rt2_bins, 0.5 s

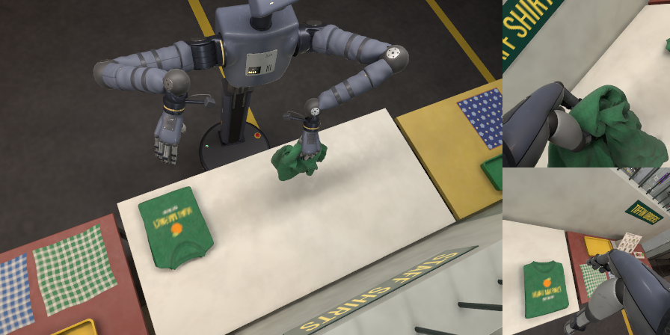R 420 -380 637, 0 1 -100, 86 -50 0, 96, tips 15 -12 123, 21 106 124, 4 106 125, -13 107 122, -28 104 102. L 462 101 402, 0 -1 -100, -98 18 0, 13, tips 15 -23 125, 23 -52 126, 7 -50 127, -13 -49 123, -28 -49 110. Base. Camera 865 -364 1584, -31 19 -93, 27 96 11

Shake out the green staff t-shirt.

0 128 128 128 128 128 128 0 128 128 128 128 128 128 128 128 128 128 128 128 128 128 128 128 128 128 128 128 128 255 128 128 128 128 128 128 128 128 128 128 128 128 128 128 128 128 128 128
